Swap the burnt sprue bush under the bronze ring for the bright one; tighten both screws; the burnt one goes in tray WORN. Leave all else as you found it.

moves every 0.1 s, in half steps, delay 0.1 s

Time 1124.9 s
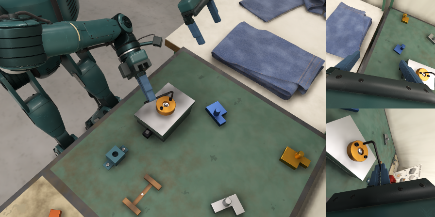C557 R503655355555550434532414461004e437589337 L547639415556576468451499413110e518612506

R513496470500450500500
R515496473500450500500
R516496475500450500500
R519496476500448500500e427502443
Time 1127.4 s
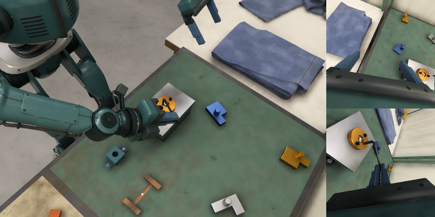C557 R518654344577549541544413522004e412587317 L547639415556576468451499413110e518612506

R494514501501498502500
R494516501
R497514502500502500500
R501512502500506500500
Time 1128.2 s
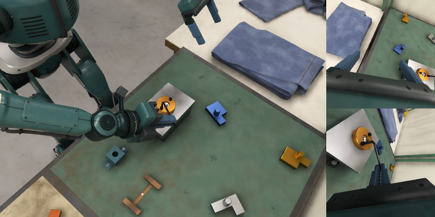C557 R517659345578549538545413519004e411592314 L547639415556576468451499413110e518612506

R494510497500516500500
R491508496500516500500
R491504496500514500500
R492504498498510501500
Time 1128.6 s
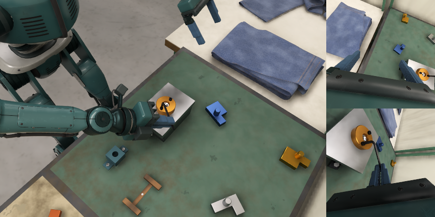C557 R516660344583549528547413513004e406599309 L547639415556576468451499413110e518612506

R495504498498506501500
hold
R500504500
hold
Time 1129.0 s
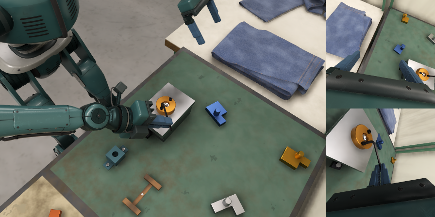C557 R515660344583549526548413511004e405601308 L547639415556576468451499413110e518612506

hold
R497502499498504501500
R493504499498510501500
R487504498500516500500
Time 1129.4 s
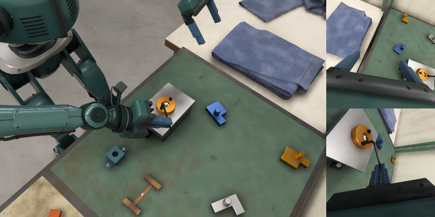C557 R514660344585549521548413509004e404603307 L547639415556576468451499413110e518612506

R485504497500522500500e483536486
R481506499498526501500e487536489
R479506500499530503500
R478506501501534502500
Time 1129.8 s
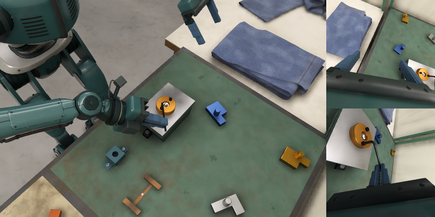C557 R511660343587549505549413501004e401612304 L547639415556576468451499413110e518612506

R476506502501536502500
R475506505501536502500
R474506507501536502500
R474506510501538502500
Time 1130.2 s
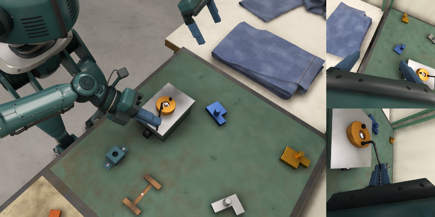C557 R506660343585548478546412486004e405616305 L547639415556576468451499413110e518612505

R475506512502538503500e551500522
R477506515504536503500e552498524
R476506518504536503500
R477506520503536501500
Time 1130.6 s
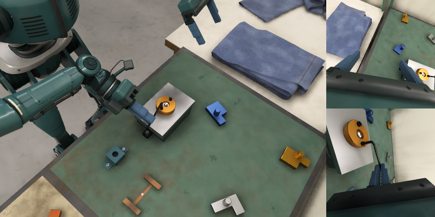C557 R502660345575548455541413474004e416617309 L547639414556576468451499413110e518612505

R476506523503536501500
R477506524504536503500e560494542
R479506528504536503500e560478546
R480506530504536503500e559476552
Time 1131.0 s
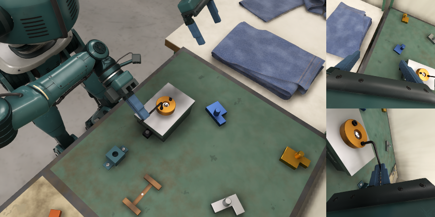C557 R498660348559548435532412464004e428616318 L547639414556576468451499413110e518612505

R481506531504534500500e555484554
R484506532504534500500e551488554
R485506534504536500500e548488558
R486506536505534502500e543482561
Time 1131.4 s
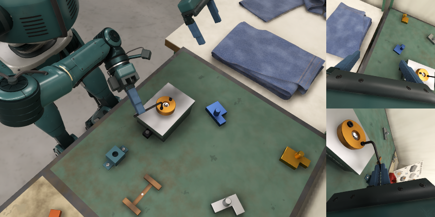C557 R495660351539548421520412456004e439612329 L547639414556576468451499413110e518611506

R487506537505534502500e540466567
R489506538504534500500e537456573
R490506540504534500500e532462574
R493504536504528500500e523478558
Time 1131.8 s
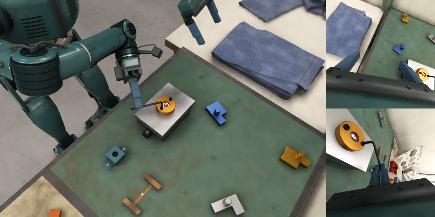C557 R493660355519548414509412453004e447604343 L547639414556576468451499413110e518612505

R495504532504518500500e516484546
R497504527504510500500e510484534
Re505486520
R498504517
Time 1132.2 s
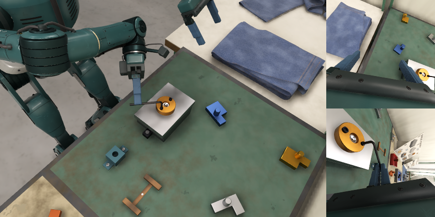C557 R493660357511548413505412452004e448601349 L547639414556576468451499413110e518612505

Re500486512
R499504514
Re500486512
hold
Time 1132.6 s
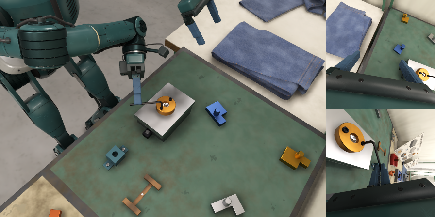C557 R493660357511548413505412452004e448598351 L547639414556576468451499413110e518612506

hold
hold
R500504512503496498500e498490505
R499504507503494498500e496484505
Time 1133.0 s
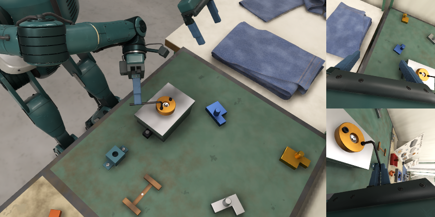C557 R493660357512548413505412452004e448597351 L547639414556576468451499413110e518612506

R501504502504490500500e492478502
R503504496503486501500
R502504495503488501500
R504502495501492502500
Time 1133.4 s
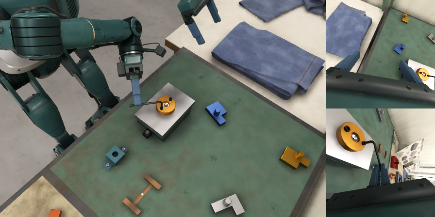C557 R493660356519549415508413451004e446593350 L547639415556576468451499413110e518612506

R503498496501496502500
R502494499
R502492499
R501490502
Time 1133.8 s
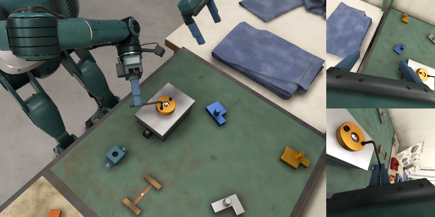C557 R493659356519550415509413451004e445592349 L547639415556576468451499413110e518612506

hold
R500498500
hold
hold
R500484500
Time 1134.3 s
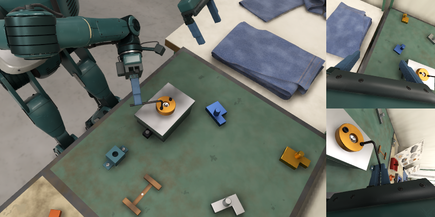C557 R493658356519550416509413451004e445592349 L547639415556576468451499413110e518612506

R501470497501500497500e488476500
R500476488507506484500e482464501
R503490477516514471500e478470489
R506504465526524456500e477490463
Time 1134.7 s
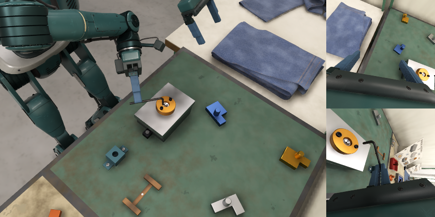C557 R494654352521553418493417444004e442586349 L547639415556576468451499413110e518612506

R506514453533532445500
R507518448537536440500
R509518447539538439500
R507518448540542441500
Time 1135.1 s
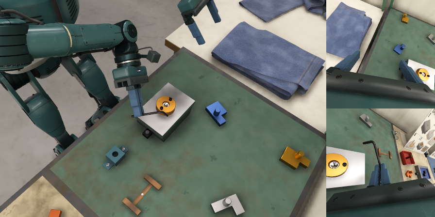C557 R495658341526564428444449435004e435589334 L547639415556576468451499413110e518612506

R506518449541544443500e457538428
R506518446542546444500
R506518446541548447500
R506518446543550451500
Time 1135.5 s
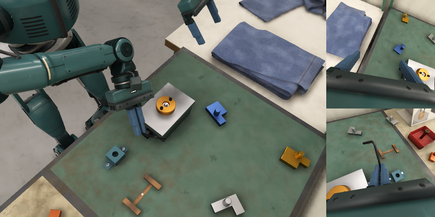C557 R496662330530574439412497453004e425597320 L547639415556576468451499413110e518612506

R507518448544550452500
R507516448545552454500
R506516449546554458500
R506518449546556460500e457534469
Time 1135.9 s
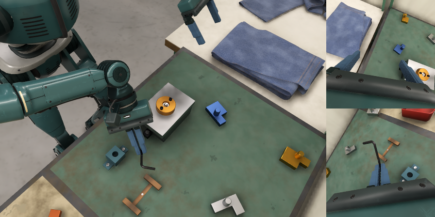C557 R498666319534582453407536497004e415606311 L547639415556576468451499413110e518612506

R506518449547556465500
R505516451546556467500
R505516456542552472500
R504522466530540481500
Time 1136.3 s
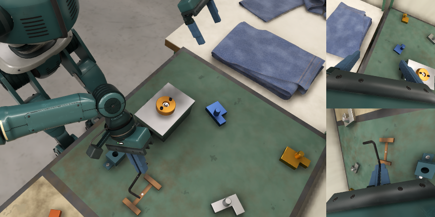C557 R499669310536586464423549541004e408613306 L547639415556576468451499413110e518612506

R502528478521524488500
R501528490509510495500
R501522497
R501514502500500500500
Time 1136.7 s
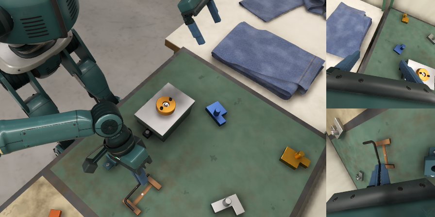C557 R499675307537587468431548554004e407617305 L547639415556576468451499413110e518612506

hold
R500500500
hold
R500502500
R499510503
R501520506
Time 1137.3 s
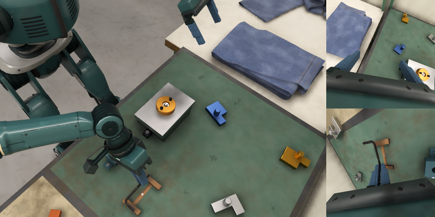C557 R499675307537587469431549554004e407618305 L547639415556576468451499413110e518612506

R503534510
R503542510e508514502
R502536508e509510504
R502524503
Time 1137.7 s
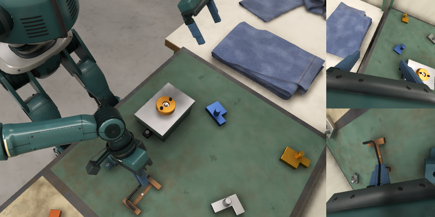C557 R500683309537587469431548554004e408621306 L547639415556576468451499413110e518611506

R500514500
R500506500500500500510
R500504500500502500509
R500500500
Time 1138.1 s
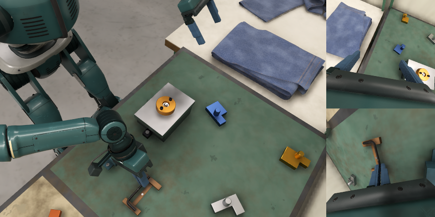C557 R500685310537587469431548554009e409622306 L547639415556576468451499413110e518612506

R500500500500500500500
hold
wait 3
R497492502
R491484505
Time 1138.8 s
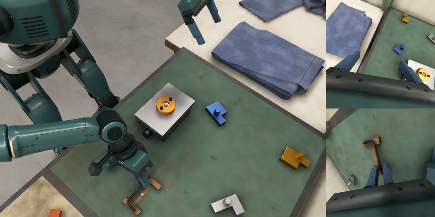C557 R499685310537588469431548554013e409622306 L547639415556576468451499413110e518612506

R484470509498496501500
R479460512495488503540
R467448511483470507540
R454440508475452512540
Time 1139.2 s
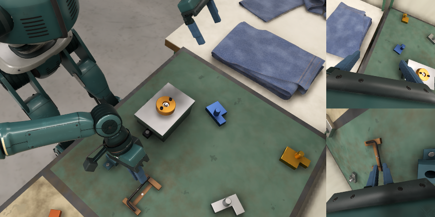C557 R495677312538586468425550544024e404617304 L547639415556576468451499413110e518612506

R443434504467436519540e440454488
R439432502460428522540e432452490
R437430503457426522540e428454494
R437430503455428523540
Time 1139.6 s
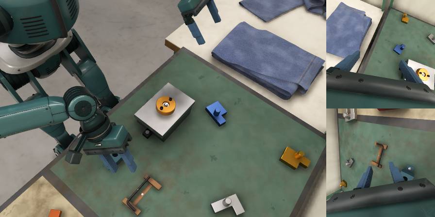C557 R482662313544583465410542487060e389608302 L547639415556576468451499413110e518612506

R437428503454428524540
R438432505455432525540
R442436503458436523532
R451444502462444519500
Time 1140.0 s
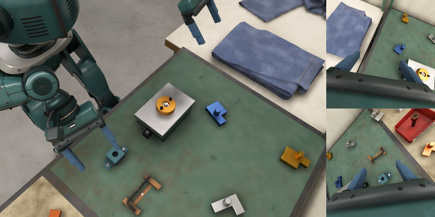C557 R470649314548579462423518439091e374603303 L547639415556576468451499413110e518612506

R469462501473464513500
R482480501484480509500
R493492499
hold
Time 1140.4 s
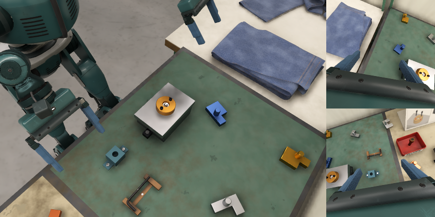C557 R464641314551577461440500420110e368602304 L547639415556576468451499413110e518612506

hold
hold
hold
hold
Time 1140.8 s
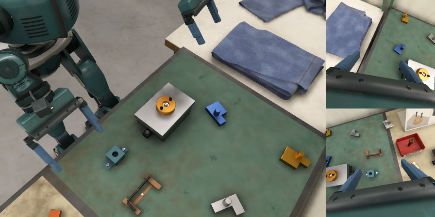C557 R464641314551577461439500420110e368602304 L547639415556576468451499413110e518612506

hold
hold
hold
hold
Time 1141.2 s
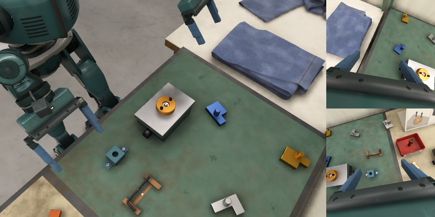C557 R464641314551577461439500421110e368602304 L547639415556576468451499413110e518612506

done
